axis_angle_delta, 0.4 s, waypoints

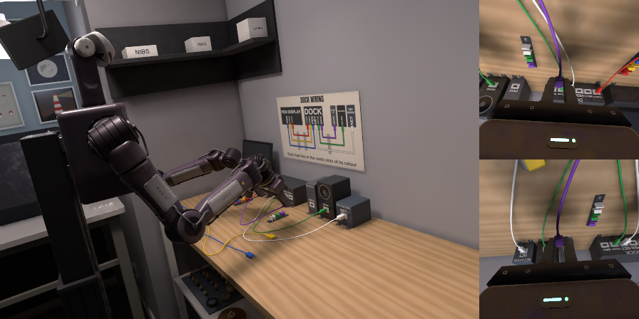R 624 -104 100, 52 3 -86, -7 100 0, 17. L 612 76 100, 51 3 -86, -6 100 0, 17. Base. Camera 22 -1112 554, 39 89 -22, 89 -43 -15

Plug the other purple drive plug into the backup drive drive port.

right position: 5.2 -0.9 -3.1; gripper: 0.0
left position: 6.7 -0.9 -3.6; gripper: 0.0
base: 0.0 0.0 0.0
